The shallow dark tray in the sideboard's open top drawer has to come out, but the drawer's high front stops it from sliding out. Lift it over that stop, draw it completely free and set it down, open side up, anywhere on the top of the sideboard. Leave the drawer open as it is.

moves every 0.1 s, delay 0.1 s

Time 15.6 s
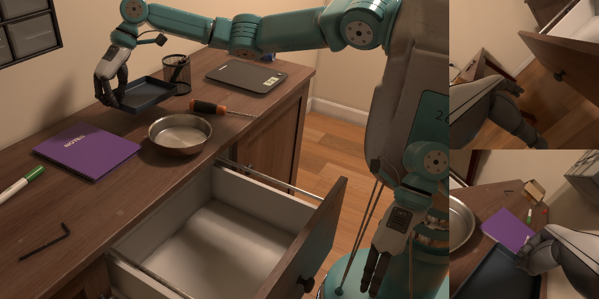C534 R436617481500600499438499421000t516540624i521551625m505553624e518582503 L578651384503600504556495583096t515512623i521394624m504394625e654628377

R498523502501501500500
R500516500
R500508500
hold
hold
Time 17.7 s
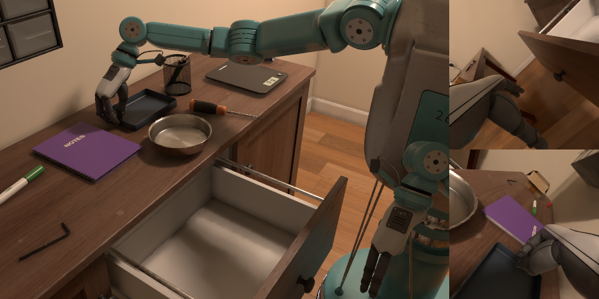C534 R435629482500600500438500422000t516541624i521551625m505553624e518585500 L578651384503600504556495583096t515512623i521394624m504394625e654628377

R500500500
hold
hold
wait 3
Rt506529485i498480490m499491495
Rt502513495i499491496m500496498
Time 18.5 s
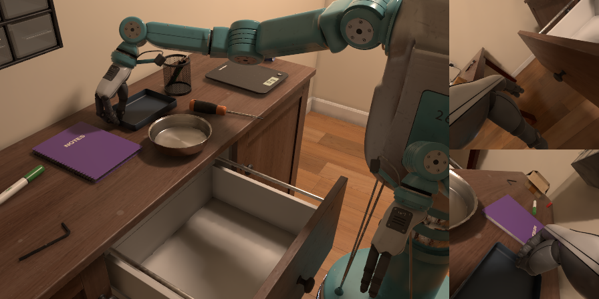C534 R435629482500600500438500422000t516541624i521552625m505553624e518585500 L578651384503600504556495583096t515512623i521394624m504394625e654628377

Rt500499500i501500500m501500500
Ri500501500m501501500
Rt500499500i500502500m500502500
Rt500499500i500502500m500502500
Rt500496500i500505500m500504500
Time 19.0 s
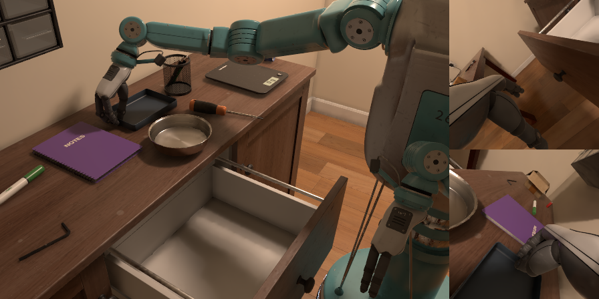C534 R435629482500600500438500422001t515538624i521554625m505555625e518585500 L578651384503600504556495583096t515512623i521394624m504394625e654628377

Rt500490500i500511500m500510500
Rm499508500
Rt500495500
hold
hold
